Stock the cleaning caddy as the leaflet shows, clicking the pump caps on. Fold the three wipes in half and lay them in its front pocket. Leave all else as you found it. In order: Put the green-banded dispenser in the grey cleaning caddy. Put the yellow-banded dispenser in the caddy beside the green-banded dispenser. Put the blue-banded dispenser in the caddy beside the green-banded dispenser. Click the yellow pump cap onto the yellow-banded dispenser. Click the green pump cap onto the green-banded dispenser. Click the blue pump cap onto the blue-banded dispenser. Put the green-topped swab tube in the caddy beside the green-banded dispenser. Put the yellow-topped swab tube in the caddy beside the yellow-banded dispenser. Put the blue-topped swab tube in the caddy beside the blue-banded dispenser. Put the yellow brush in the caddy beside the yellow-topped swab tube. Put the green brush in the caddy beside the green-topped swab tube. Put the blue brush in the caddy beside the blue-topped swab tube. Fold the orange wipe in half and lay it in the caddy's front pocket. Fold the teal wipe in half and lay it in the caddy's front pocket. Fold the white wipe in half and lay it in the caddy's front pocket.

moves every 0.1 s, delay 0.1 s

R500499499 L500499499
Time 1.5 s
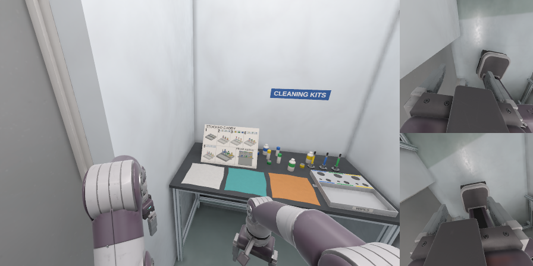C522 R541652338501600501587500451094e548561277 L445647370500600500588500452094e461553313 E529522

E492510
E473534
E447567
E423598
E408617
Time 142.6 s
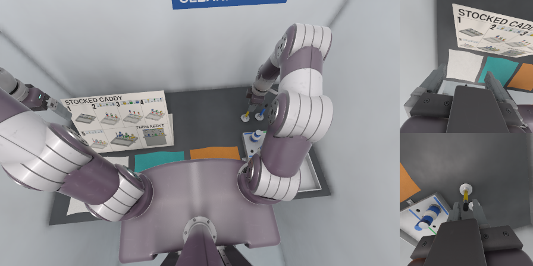C566 R564689367500600500518500598030e556572332 L373633322500600500599500510094e419539284 E494566

R500521499
R501516499
R501511499
R500505499
R500501499
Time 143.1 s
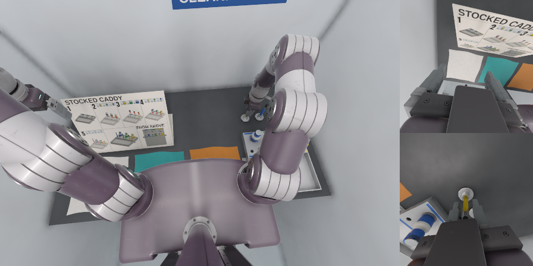C566 R564700367500600500518500598030e557580335 L373633322500600500599500510094e419539284 E494566

hold
hold
R500500499500500500470
hold
hold
R501499499
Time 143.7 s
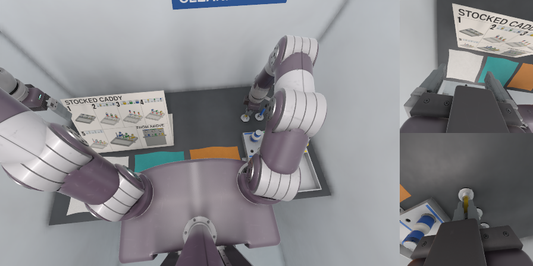C566 R563700367500600500518500598011e557581336 L373633322500600500599500510094e419539284 E494566

hold
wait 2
R500496500
R500492500
R500489499
R500487498
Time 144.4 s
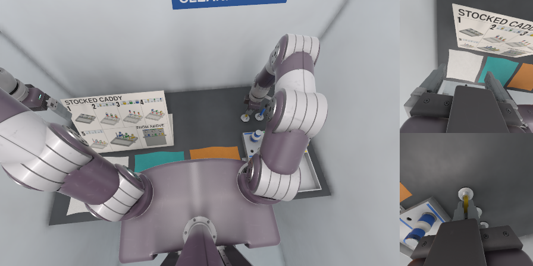C566 R563699367500600500518500598011e557579335 L373633322500600500599500510094e419539284 E494566

R501485498
R501485499
R500485500
R500486499
R501489499
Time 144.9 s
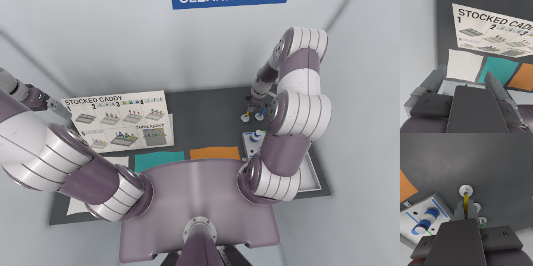C566 R563691367500600500518500598011e556573333 L373633322500600500599500510094e419539284 E494566

R501492500
R500495500
R500498499
hold
hold
R501492497
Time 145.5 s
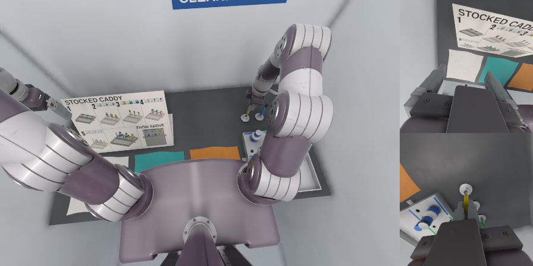C566 R564688367500600500518500598011e556571331 L373633322500600500599500510094e419539284 E494566

R502484496
R502475494
R503469492
R507466489
R512469486
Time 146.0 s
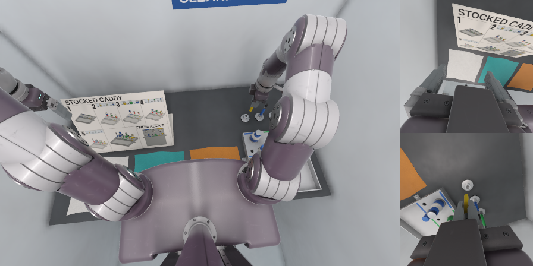C566 R565676364500600501518499598011e556563326 L373633322500600500599500510094e419539284 E494566

R522480479
R530491473
R534497470
R535499470
R535499469
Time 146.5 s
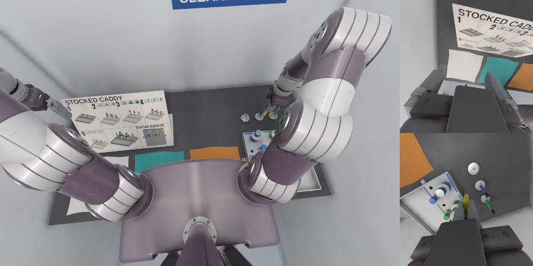C566 R579668352499600501518500598011e562554316 L373633322500600500599500510094e419539285 E494566

R535499469
R535499469
R535499470
R535499469
R535499469
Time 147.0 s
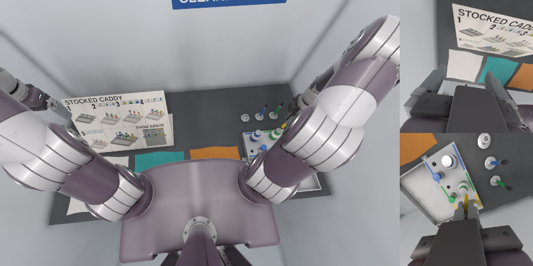C566 R597668335499600500518500598011e572552307 L373633322500600500599500510094e419539285 E494566

R533502471
R530508473500500499500
R523521479
R515533486
R509537493
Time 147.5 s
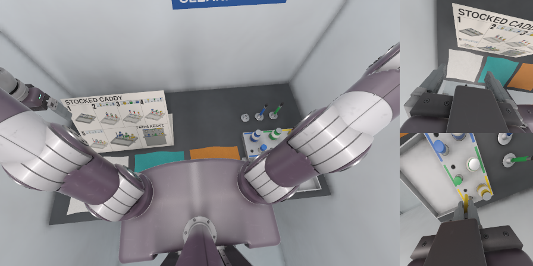C566 R612675322499600500518500598011e583556301 L373633322500600500599500510094e419539285 E494566

R504534497
R501527498
R500519498
R500509499
hold
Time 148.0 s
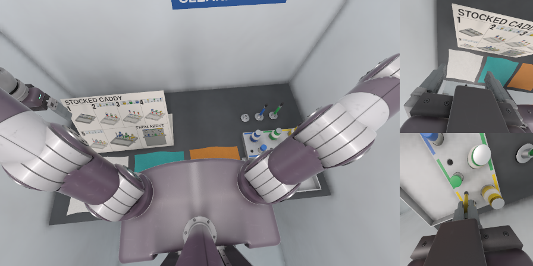C566 R614690320500600500518500598011e591567304 L373633322500600500599500510094e419539285 E494566

hold
hold
R500500499
hold
R499500499
hold
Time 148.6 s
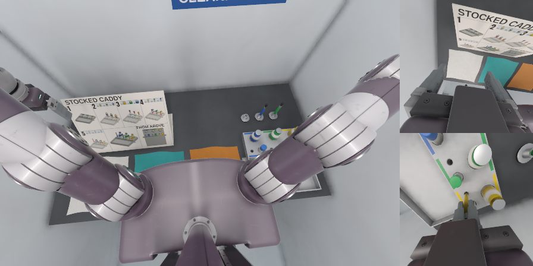C566 R614690320500600500518500598011e591568304 L373633322500600500599500510094e419539285 E494566

hold
hold
R500502500
R501504501
R501504500
R500503499
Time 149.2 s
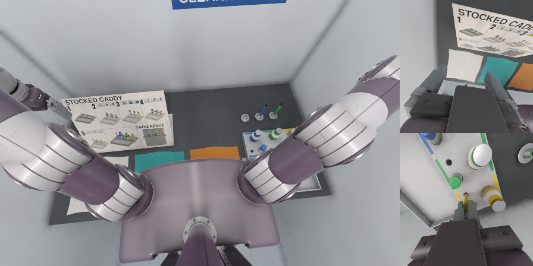C566 R614691321500600500518500598011e592569305 L373633322500600500599500510094e419539285 E494566

R500503499
R500502499
R500501499
hold
hold
